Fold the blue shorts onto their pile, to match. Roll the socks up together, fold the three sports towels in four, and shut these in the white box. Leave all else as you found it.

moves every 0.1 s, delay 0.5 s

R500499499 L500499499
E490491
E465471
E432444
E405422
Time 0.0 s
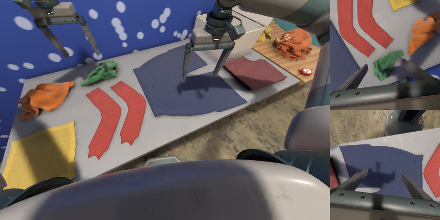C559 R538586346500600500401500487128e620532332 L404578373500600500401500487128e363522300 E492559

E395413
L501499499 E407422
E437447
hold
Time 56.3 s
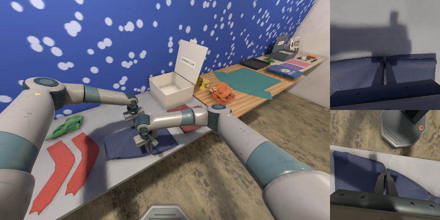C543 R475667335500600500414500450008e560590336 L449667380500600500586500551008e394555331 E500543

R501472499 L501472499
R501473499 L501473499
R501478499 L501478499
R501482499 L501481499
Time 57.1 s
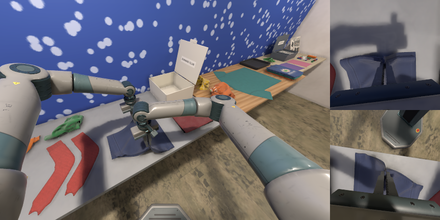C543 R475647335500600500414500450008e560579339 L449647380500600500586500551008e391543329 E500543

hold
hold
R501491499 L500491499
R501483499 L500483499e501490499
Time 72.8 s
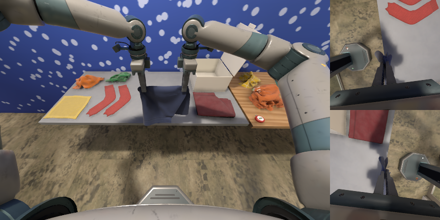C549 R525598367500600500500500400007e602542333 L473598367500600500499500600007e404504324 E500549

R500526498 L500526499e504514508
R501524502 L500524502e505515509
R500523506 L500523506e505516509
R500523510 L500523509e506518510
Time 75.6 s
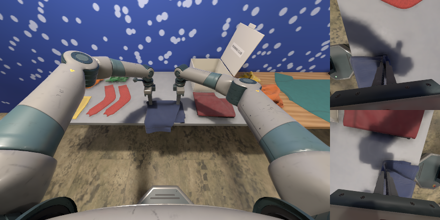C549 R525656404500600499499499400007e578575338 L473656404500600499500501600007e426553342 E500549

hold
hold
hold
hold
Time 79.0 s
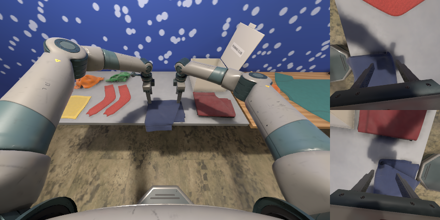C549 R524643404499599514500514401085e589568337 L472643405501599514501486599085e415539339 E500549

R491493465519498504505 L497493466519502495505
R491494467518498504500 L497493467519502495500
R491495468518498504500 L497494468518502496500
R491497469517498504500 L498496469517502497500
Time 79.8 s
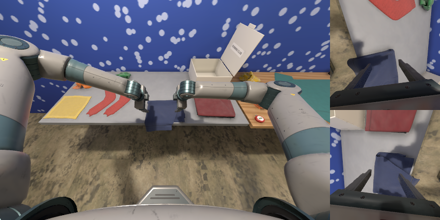C549 R518637382489581558500558419100e609574328 L469637382512581557501442581100e389540329 E500549

R489508463517497502500 L498508463516503498500e485563484
R490511464516497502500 L498511464516503498500e484569478
R491512466516497502500 L498511466517503498500e486567475
R492513470516497502500 L498513470517503498500e488563472
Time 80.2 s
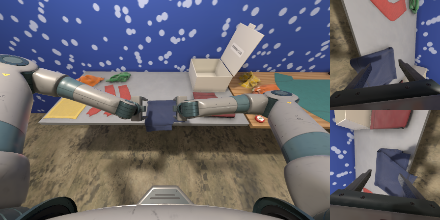C549 R516638371484569571501572430100e610583325 L468638372516569571501428569100e382552326 E500549

R492514473516497502500 L499514474516503498500e490558470
R494514479515498502500 L499515479515503498500e490551468
R496515484514498502500 L500516485515502498500e491545470
R498517490514498501500 L500517490514502499500e498538475
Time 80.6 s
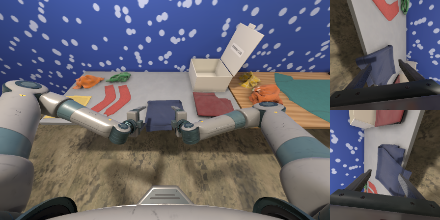C549 R512641359480552583501585447100e607597321 L468641359521553582501416554100e377576320 E500549

R500520494514499500500 L501520494514501500500e504532483
R501524497513500500500 L501523496514500500500
R501526498513500500500e496526480 L501526497513500500500e510532484
R500527497512499500500e499529475 L501527497512500500500e508533480
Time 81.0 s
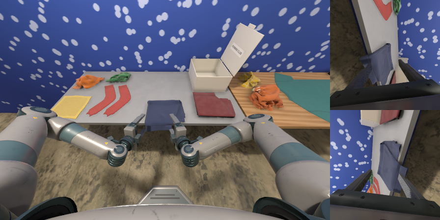C549 R509646350476535590500593464100e604609316 L467646350525536590500407537100e373595309 E500549

R500527496511499500500 L500527497511500500500
R500523497510500500500 L500523497510500500500
R500518498508500500500 L500519497508501500500
R501511499 L500511499
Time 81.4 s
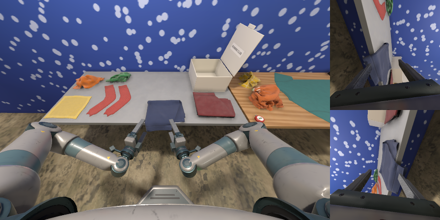C549 R509656348475517595500598482100e602618310 L467656348526517595500402518100e376607303 E500549

R501505499 L500505499502500500500
hold
hold
hold
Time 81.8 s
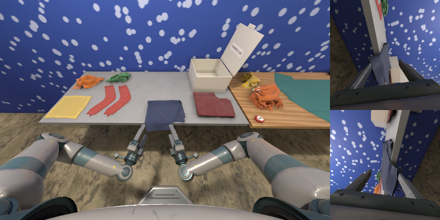C549 R509664348475506597500600494100e600626303 L467664348526506596500400506100e379617298 E500549

hold
hold
R501499500 L501499500
R502500501
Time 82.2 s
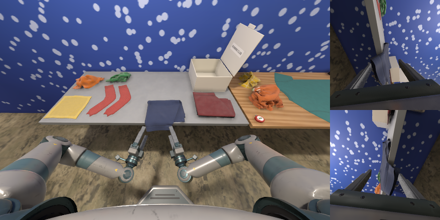C549 R509666347474504597500600496100e600627302 L467666348526503596500400503100e380618297 E500549

hold
R501499500
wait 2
R500505499504500500500 L501504499503500500500
R500510499507500500503 L501510499506500500503
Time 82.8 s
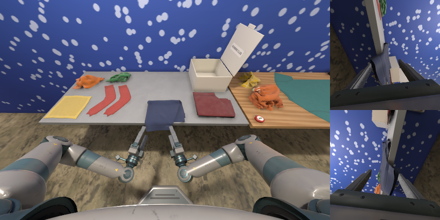C549 R509666348475504597500600496100e600627302 L467666348526503596500400503100e380618297 E500549

R499516499510500500500 L502516499509500500500
R498517499510500500500 L502517500511500500500
R498516499510500500500 L503515500510500500500
R499511500508500500500 L502511500508500500500
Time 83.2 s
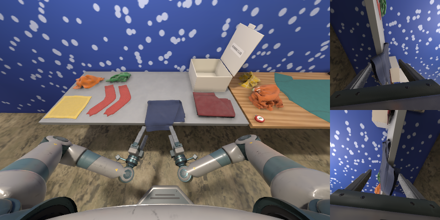C549 R509666348475503597500600497100e600627302 L467666348526502596500400502100e380618297 E500549

R498506504506500500500 L503506503506500501500e508511493
R498501509 L503502508e504507494
R496499515502500500500 L504499516502500500500
R496497521 L505498521501500500500
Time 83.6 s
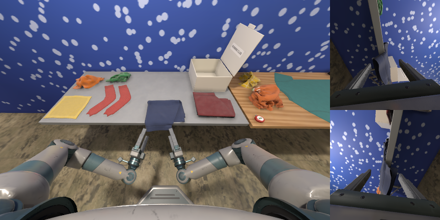C549 R509672348475491596500600510103e595632299 L468672348526490596499400490103e386625295 E500549

R496497525502500500500 L505497525502500500500
R497497525 L505497524
R497497520 L503496520
R498496514500500500494 L502496514500500500494
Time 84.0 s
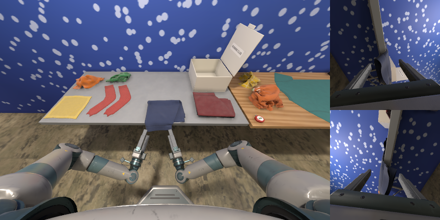C549 R508674351475485596500599516103e592634299 L469674351526485595500401485103e388628293 E500549

R499495507 L501495507
R500494502500500500490 L501494502500500500488
R500493499 L500493499
R500493497500500500488 L500493497500500500488
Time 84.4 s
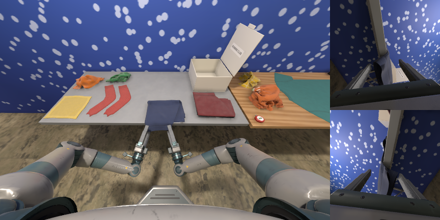C549 R506673360475483595500598518103e590632301 L470673359526483595499402483103e390627296 E500549

R500492494 L500492494e498497503
R500492491500500500488 L500492491501500500488
R501492489 L500492489
R501492489500500500489 L501492489500500500489
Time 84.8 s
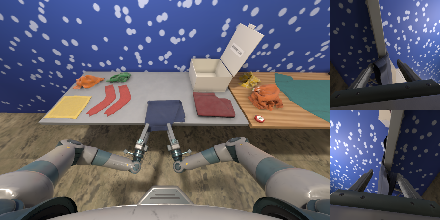C549 R506671362475483595500598517078e590631302 L471671361526483595500401483079e390626297 E500549

R501491491 L501491491499500500500
R500491494498500500489 L501491494498500500489
R500491497497500500500e504493505 L500491497497500500500
R500493499496500500493 L500492499496500500493
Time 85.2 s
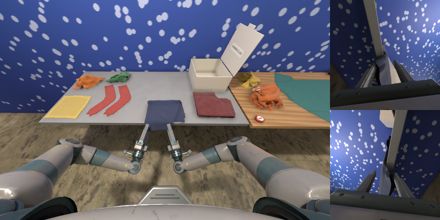C549 R506669359475484595500599517055e592631302 L471669358526483595500402482056e389625297 E500549

R500495502496500500500 L500495503496500500500
R500497505496500500493 L501497506496500500493
R500497508 L500498508497500500500
R501498509498500500491 L500498508498500500491
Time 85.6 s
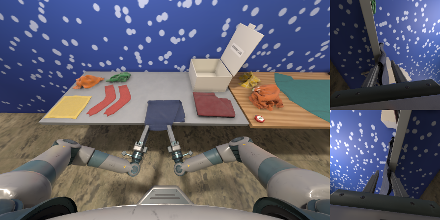C549 R506666357475486596500599514037e594630302 L471666357526486595499401486037e386624297 E500549

R501500506 L500500505
R500502503499500500492 L500502503499500500490
R500504500 L500504501500500500490
R500506500500500500494 L500505500500500500494
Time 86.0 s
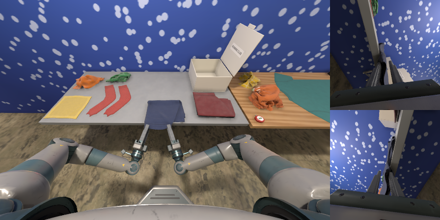C549 R506665359475490596500599510030e595628304 L471665359526490596499400490030e385622298 E500549

R500506500 L501505499500500500494
R500505500 L501505499500500500494
hold
hold
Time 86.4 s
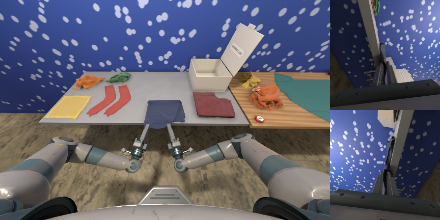C549 R506666360475492596501600509005e595628304 L471666360526491596499400491011e385621298 E500549

hold
R501499499500500501495 L500499500500500500490
hold
hold
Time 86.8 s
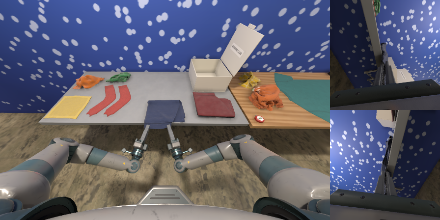C549 R506668361475492596501600509004e594629304 L471668360526491596499400491005e386623297 E500549

R500500500
L501500499
Le502499504
hold
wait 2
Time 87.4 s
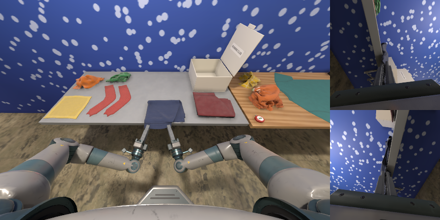C549 R506668361475492596500600509003e594629303 L471668360526491596499400491005e386623297 E500549

hold
hold
hold
hold
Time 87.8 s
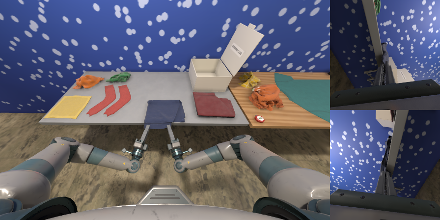C549 R506668361475492596500600509003e594629304 L471668360526491596499400491005e386622298 E500549

hold
R500498496 L500498496
R500498493 L500498493
R501497490e500499500 L500497490
R501497489 L500497489
R501497489 L500497489
R500498489500500500519 L500498490
R500498491501500500500 L500498493
R500498493502500500537
R500498494503500500500
